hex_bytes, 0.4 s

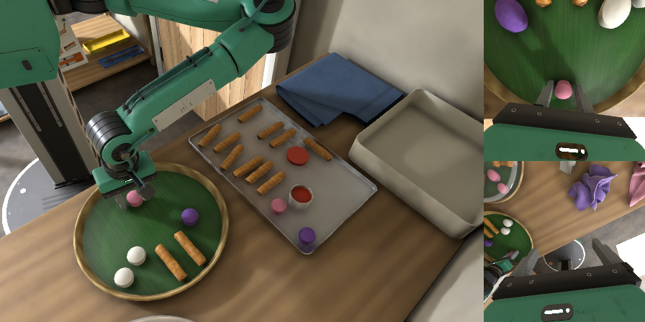R -444 423 163, 0 100 0, -92 0 -38, 110. L -196 673 396, 0 100 1, -86 0 -51, 43. Base. Camera 1475, 5 79 61, 100 -6 0

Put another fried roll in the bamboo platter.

8008008008008008000007BA75764D80B80492DA22800800800
